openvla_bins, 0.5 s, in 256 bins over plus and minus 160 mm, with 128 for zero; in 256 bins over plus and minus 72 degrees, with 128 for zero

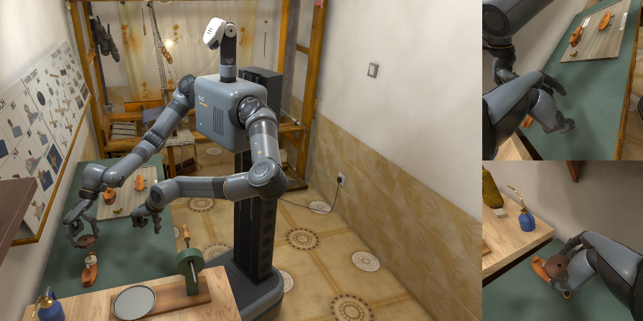R -529 267 1102, 28 95 16, -78 32 -54, 33, tips 19 12 124, 26 79 125, 6 45 64, -14 43 56. L -335 242 1175, -1 87 49, 92 20 -35, 34, tips 17 -11 123, 27 -81 125, 6 -43 75, -13 -40 67. Base. Camera 872, 2 -88 -47

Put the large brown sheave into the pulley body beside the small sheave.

130 157 126 128 128 127 47 128 128 128 128 128 128 128 128 128 128 128 128 156 132 144 125 131 132 92 128 128 128 128 128 128 128 128 128 128 128 128 128 128 128
